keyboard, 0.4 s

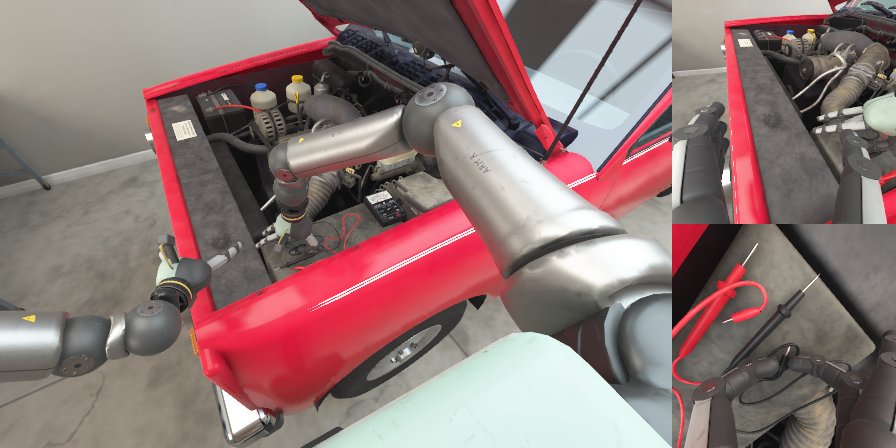R -111 640 475, -6 100 2, -97 -6 24, 9, tips 0 -15 129, 23 102 129, 0 12 131, -23 102 129. L -292 502 375, -11 40 91, 99 -1 12, 126, tips 0 76 145, 23 -74 147, 0 -74 147, -23 -74 147. Base. Head -25 48. Camera 1648, 0 74 67, 100 0 0

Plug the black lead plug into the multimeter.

R> d1 f2 w2 k1 l2 thumb 0 2 -1
